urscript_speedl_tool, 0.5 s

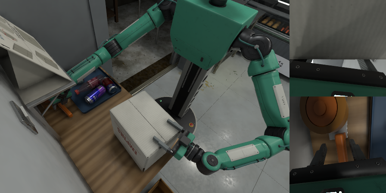R -451 817 525, -36 93 4, 63 22 75, 57. L 129 593 277, -78 2 63, -63 0 -78, 94. Base. Camera 1667, 7 79 60, 100 -9 0

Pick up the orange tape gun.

speedl(in_tool([-0.015, 0.010, 0.051, -0.37, -0.04, -0.10]), a=5) # right
rq_move(122) # right
speedl(in_tool([0.000, 0.000, 0.000, 0.00, 0.00, 0.00]), a=5) # left
rq_move(37) # left
set_base([0.000, 0.000, 0.000])
